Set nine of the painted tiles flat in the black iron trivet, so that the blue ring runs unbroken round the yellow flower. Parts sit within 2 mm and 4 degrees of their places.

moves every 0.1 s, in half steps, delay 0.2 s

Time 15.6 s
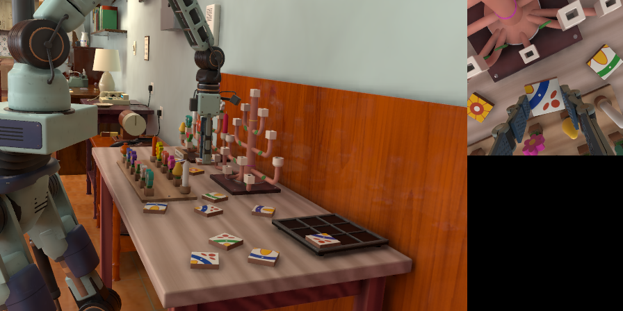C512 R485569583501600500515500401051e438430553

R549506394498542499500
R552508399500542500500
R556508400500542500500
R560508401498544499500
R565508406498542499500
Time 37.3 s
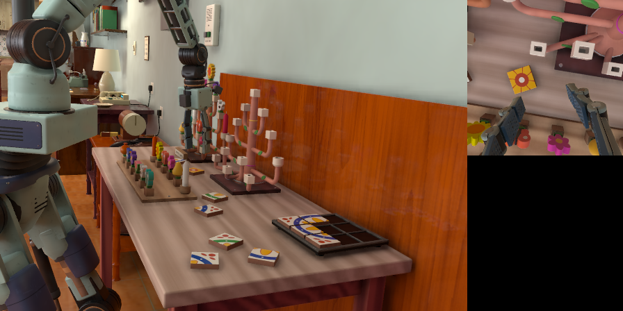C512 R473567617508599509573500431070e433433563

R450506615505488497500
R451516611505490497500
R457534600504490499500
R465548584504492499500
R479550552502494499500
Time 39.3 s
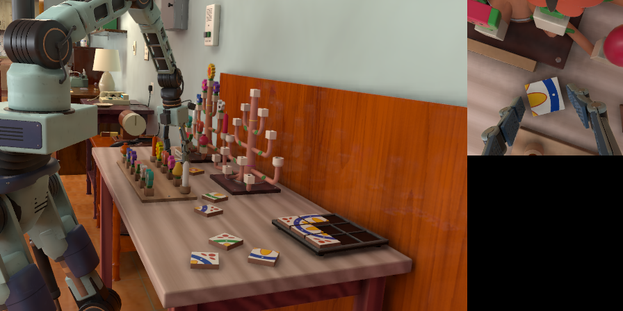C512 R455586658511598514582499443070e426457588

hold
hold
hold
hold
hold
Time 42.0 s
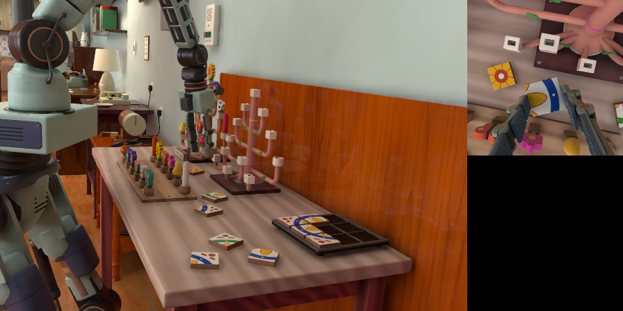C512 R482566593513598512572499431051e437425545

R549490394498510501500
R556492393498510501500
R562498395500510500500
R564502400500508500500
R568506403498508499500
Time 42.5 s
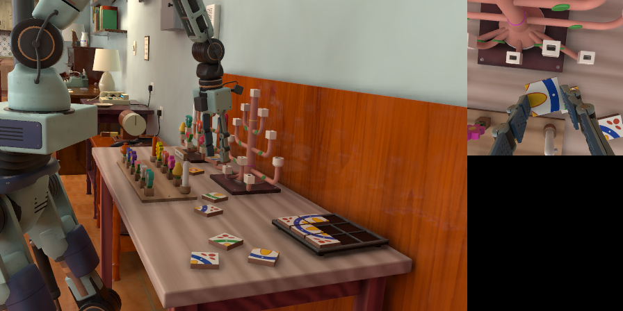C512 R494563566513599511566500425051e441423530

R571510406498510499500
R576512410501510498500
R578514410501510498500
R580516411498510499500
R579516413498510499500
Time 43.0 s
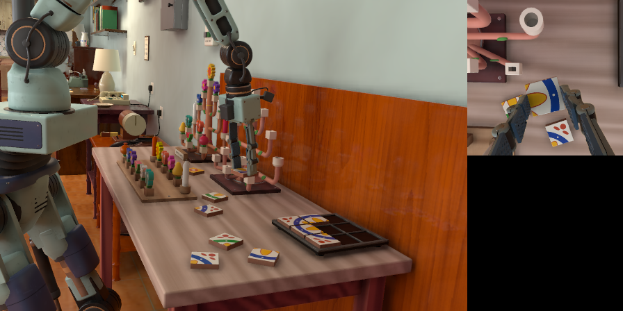C512 R512565540514599510560500420051e450428515

R579516413499508498500
R578516410501508498500
R580518409501510498500
R582518411501510498500
R579518413499510498500
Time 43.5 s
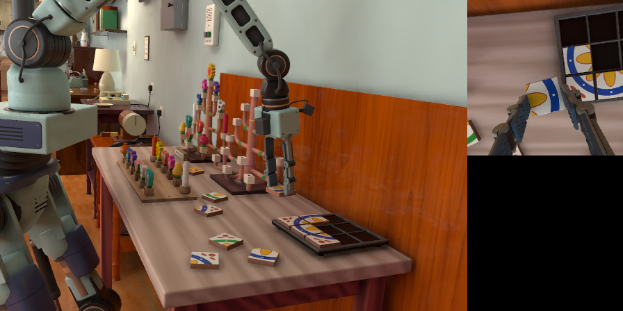C512 R536570513514599509552500415051e462443499

R577516412499510498500
R576518416499510498500
R568520424499508498500
R553520440499506498500
R534516462
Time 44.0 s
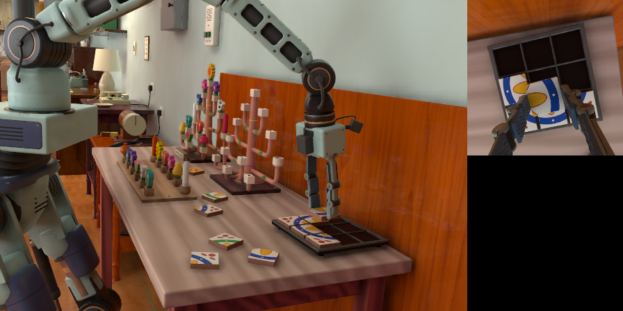C512 R555575492515599508545500411051e470459492

R518508482
hold
R500500500500502500500
hold
hold
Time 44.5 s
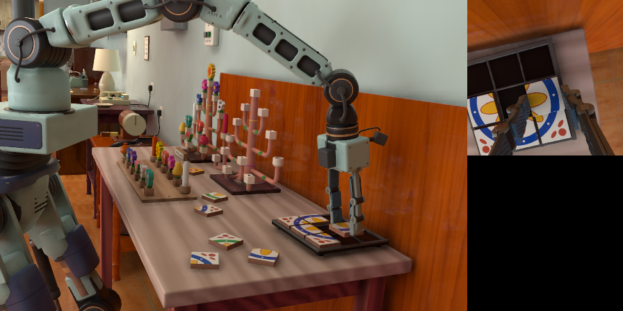C512 R563578482516598507543499410051e474470489

R499508502
R499516502498500501500
R499520502
R500518500
R501516498
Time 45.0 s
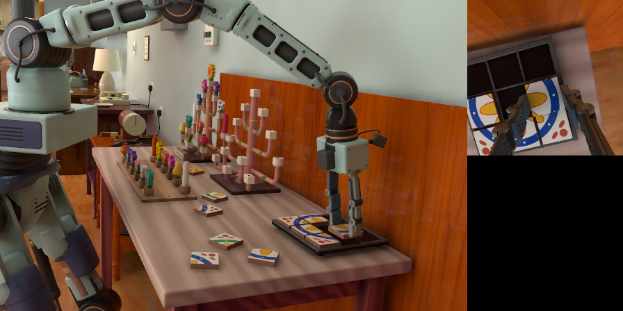C512 R563581483515599506542499409051e474472490

R500512500
hold
R500502500500500500500
hold
hold
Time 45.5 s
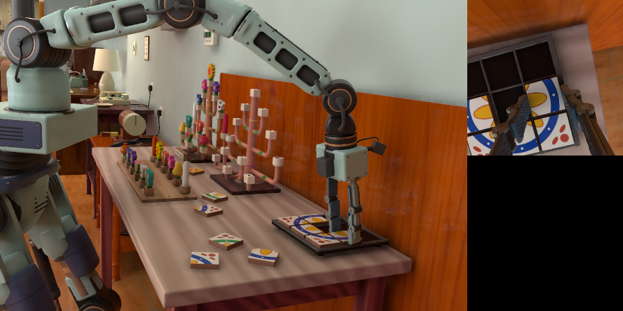C512 R563583482516599506542499409051e475473489

R500502500500500500510
R500502500500500500509
R500500500
hold
hold
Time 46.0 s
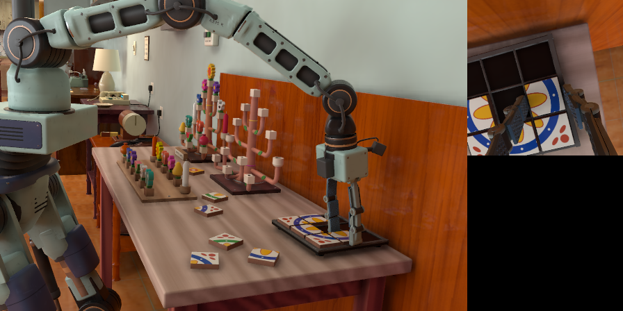C512 R563584483516599507543499410060e475474489

hold
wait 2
R498484501500500500510
R493468504
R471460514500498500500
R444466530500496500500
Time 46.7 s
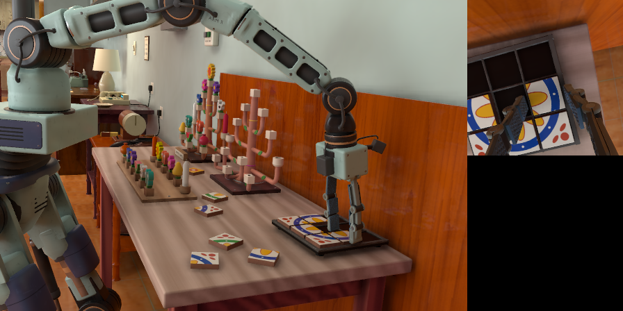C512 R562581483516599507542499409065e474472489

R421474544500492500500
R404484551499488502500
R395492555499488502500
R395498555501488502500
R394500557501488502500
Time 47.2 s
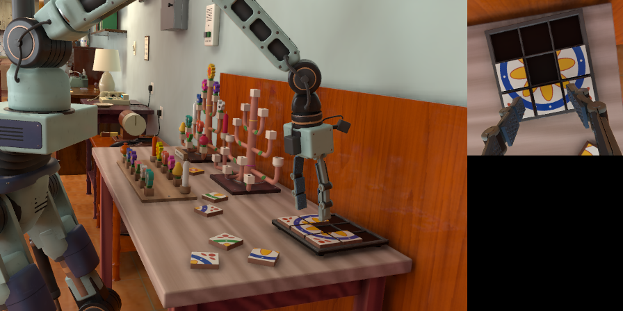C512 R544574492516598507548498412070e466452491

R394502557501486502500
R397500555501488502500
R395502553501488502500
R395504555501488502500
R397506554501488502500
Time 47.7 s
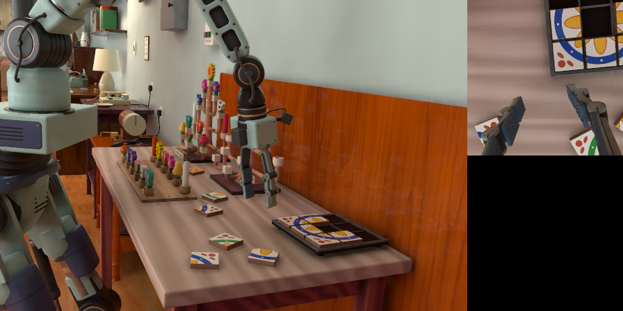C512 R513574509515598509559499419070e452433497

R405510549501488502500
R412516545501488502500
R436522534499492502500
R463522519500496500500
R485516508
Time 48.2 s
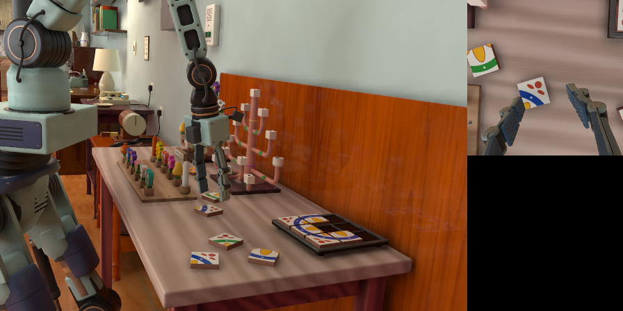C512 R490577521514598511566500425070e447427502

R496506501
hold
hold
R498512499499498502500
R496524501
R498528501501498502500
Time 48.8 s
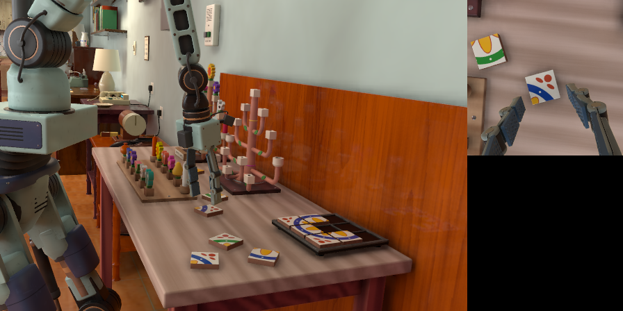C512 R487580523513598511567500426070e449429504

R499526502
R502520501500500500500
R499514502
R499506502
hold
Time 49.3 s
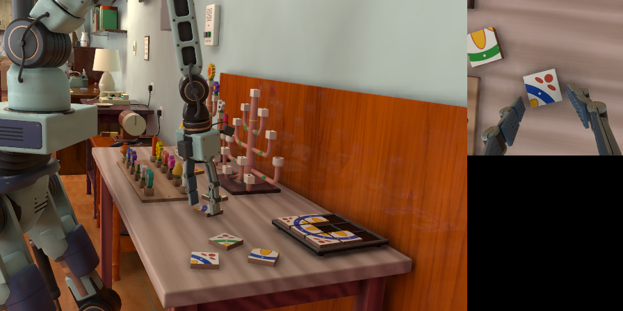C512 R486586523512599512568501427070e454433504

R501500498
R501500498500500500475
R500502500
hold
hold
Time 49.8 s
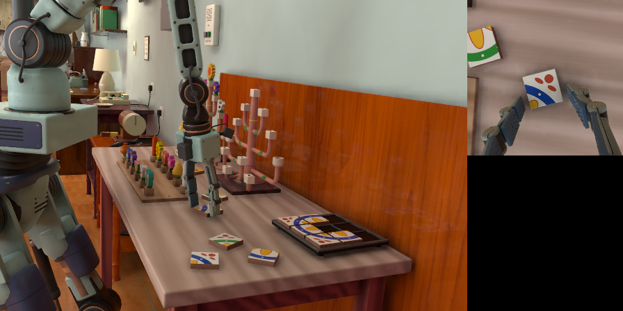C512 R486587523512599512568501427068e455433504

hold
hold
R500500500500500500493
hold
R500500500500500500504
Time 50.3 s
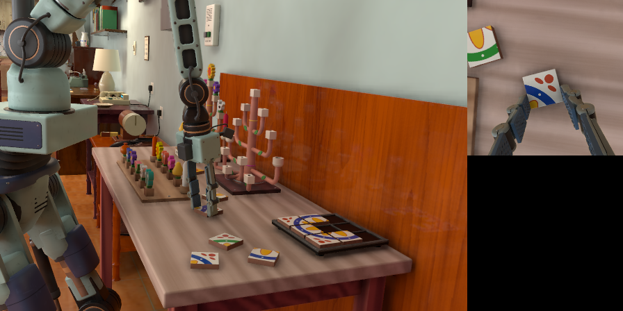C512 R486587523512599512568501427051e455434504

hold
hold
hold
hold
R501482498
R507462496
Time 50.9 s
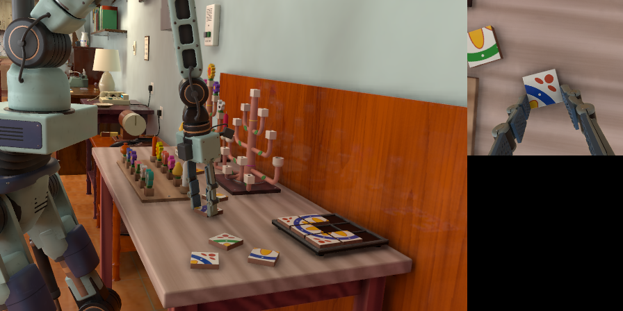C512 R486587523512599512568501427051e455434504

R531450486500502500500
R561448476500506500500
R592460464500508500500
R610476457500510500500
R616490452500512500500
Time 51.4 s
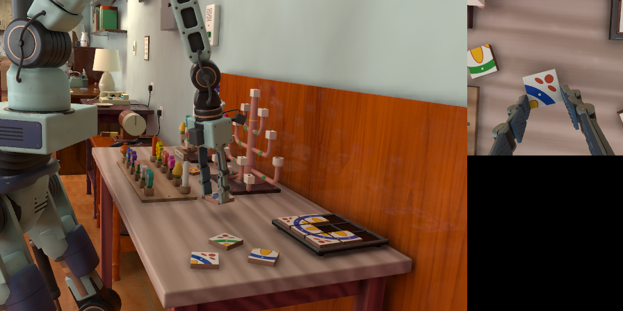C512 R495576519512599511566501425051e449429501

R618498453499512498500
R618500451499514498500e545548494
R620500451499514498500
R620500453499512498500
R618500453499512498500
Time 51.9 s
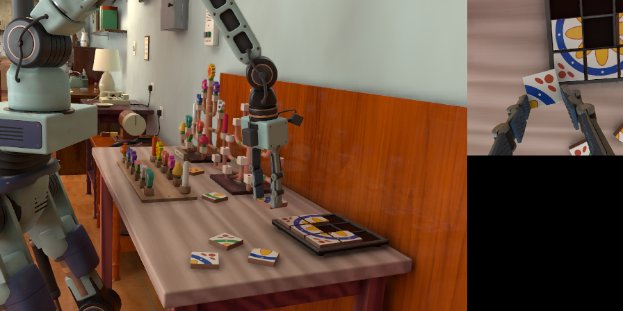C512 R526574506512599510557501418051e457438496

R620500451499512498500
R618502453499512498500
R609506454499512496500
R597508459499512496500
R578512468499508496500
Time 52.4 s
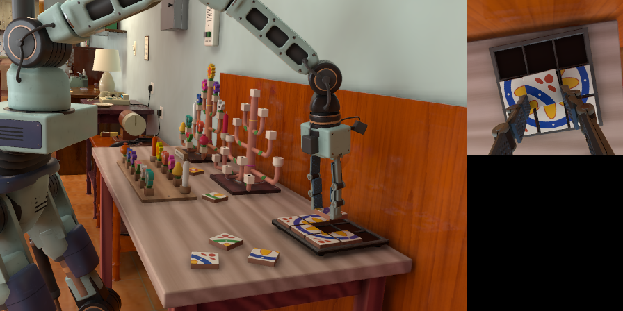C512 R558575493513599508548501412051e471460494

R556520479499506498500
R533518487
R512508495499502498500
R502498499
hold
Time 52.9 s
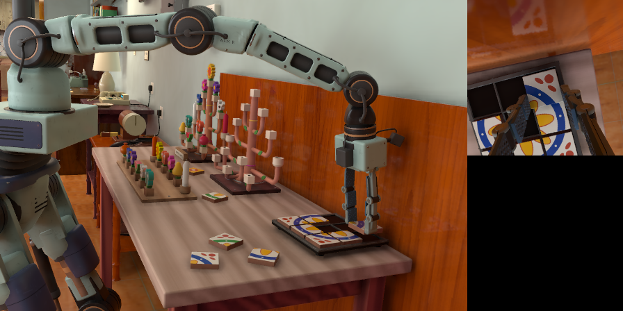C512 R573579487514599506543500410051e479485495

hold
R502506501
R502512501501500498500
R502518501
R500516500
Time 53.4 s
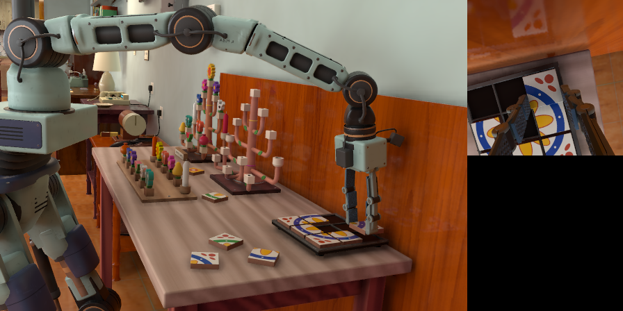C512 R573580487515599506543499410051e479486495

R500514500
R500512500
R500508500
hold
hold
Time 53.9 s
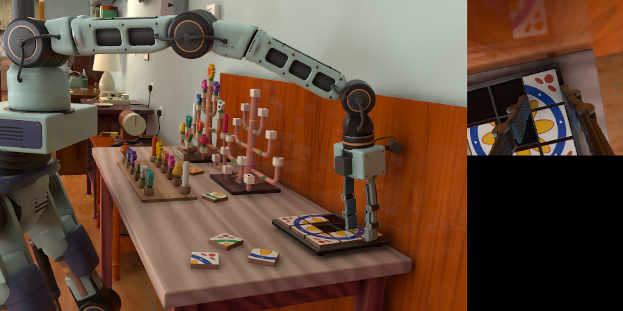C512 R573583487516599506543499410051e479487495

R500500500500500500510
R500500500500500500509
hold
hold
hold
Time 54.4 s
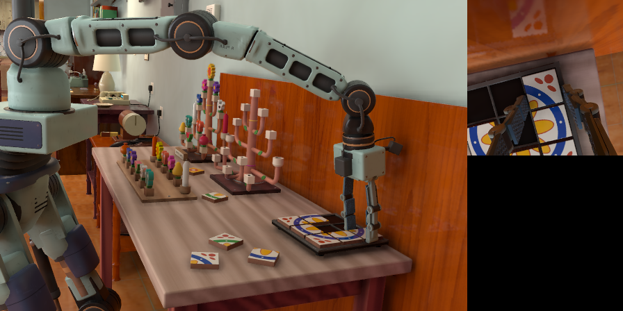C512 R573583487515599507543499410060e479488495

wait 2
R498482501500500500510
R491462508
R472452525
R447454545
R426458562
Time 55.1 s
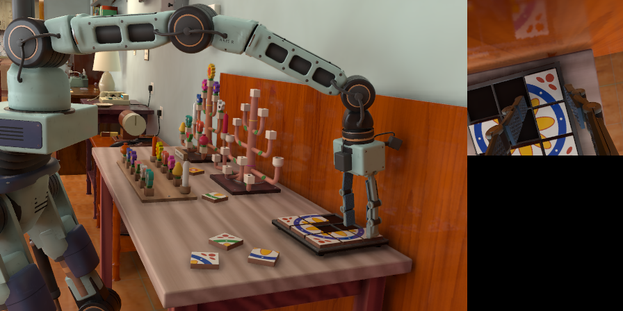C512 R572580488516599507543499410067e478483495

R411466570
R403474576499498502500
R400478579
R399480581
R400482579
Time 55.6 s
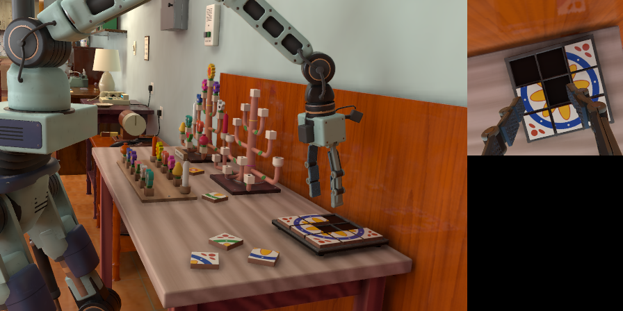C512 R550568506517598506543498410070e465446502

R401482577
R403482578
R406482581501502504500
R409484584501504504500
R414486590501514504500
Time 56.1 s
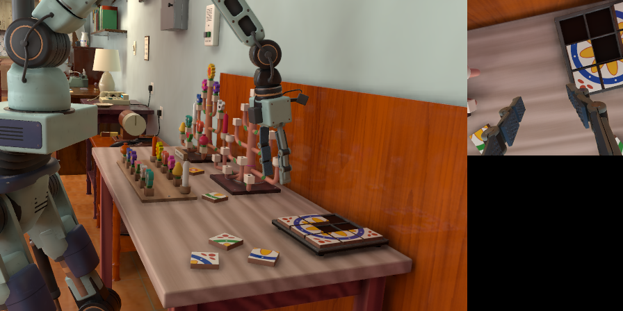C512 R524563527517598506542498409070e451429514

R418488595498526506500
R427490600498534508500
R433494601500536508500
R441496604500538506500
R447498610500538506500
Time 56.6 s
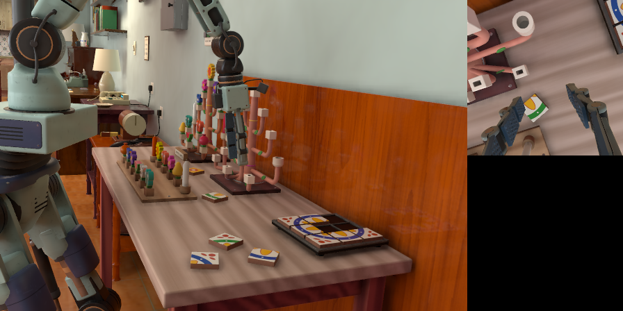C512 R502559553514599502523499403070e439422534

R453500613500538506500
R453500613500538506500
R453500613502538507500
R455500612502536507500
R455504612503536505500
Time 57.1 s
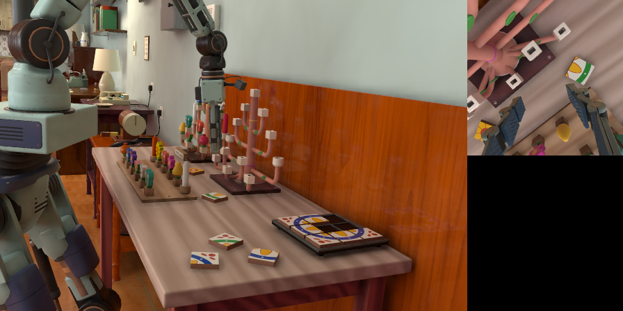C512 R490559580509600498490499400070e433425549

R455508612503538505500
R456520610503538505500
R459538605505538506500
R467562584505536506500
R476578560505534504500
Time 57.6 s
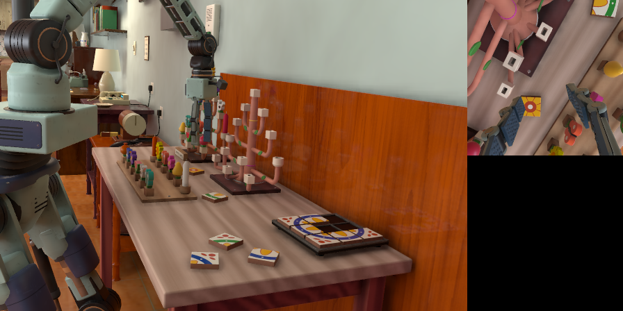C512 R478561611504600497457499410070e428433567

R489574532504526501500
R494558515504516501500
R499532504
R501510498502502501500
R501502498
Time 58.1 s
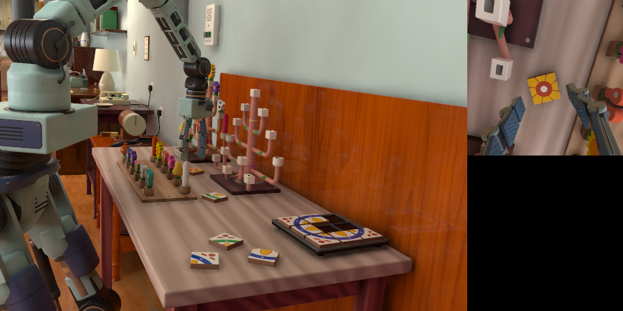C512 R472578625500600499434499424070e429447580

hold
hold
R499508502
R496520507498498499500
R496528507
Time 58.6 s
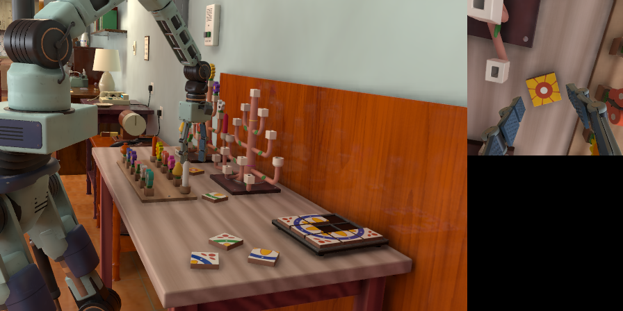C512 R472580625500600500434500425070e429447580

R499528504
R501522498
R500514500
R500506500
hold
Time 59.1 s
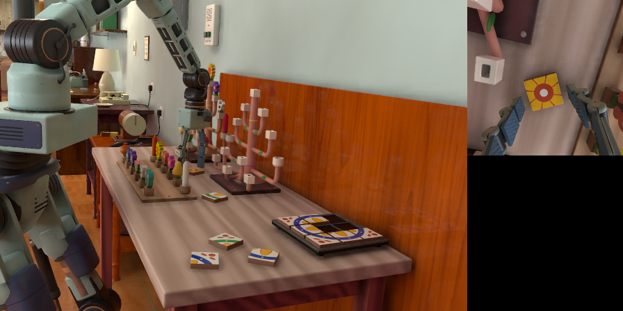C512 R471586626500600499434499425070e430452583

R500500500500500500475
R500502500
hold
hold
hold
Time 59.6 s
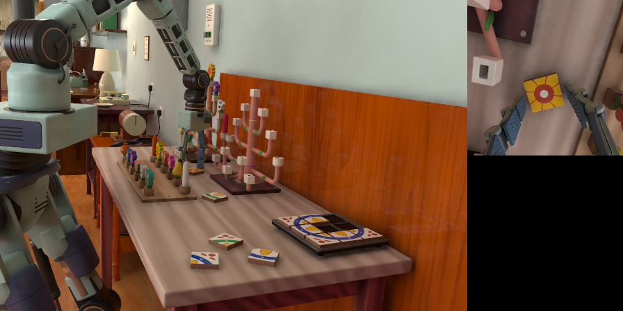C512 R471587626500600499434499425061e430453583

hold
R500500500500500500493
hold
R500500500500500500504
hold
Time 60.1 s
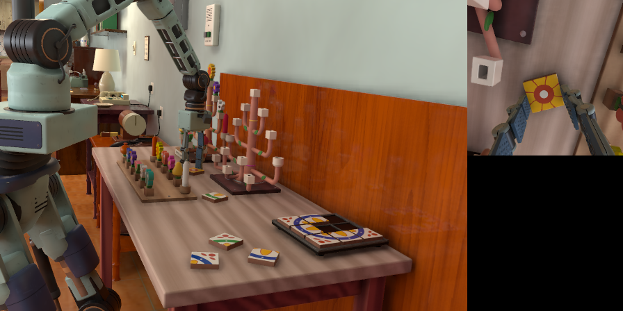C512 R471587626500600499434499425051e431453583

hold
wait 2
R498482491
R498462479
R502438457
R510424436
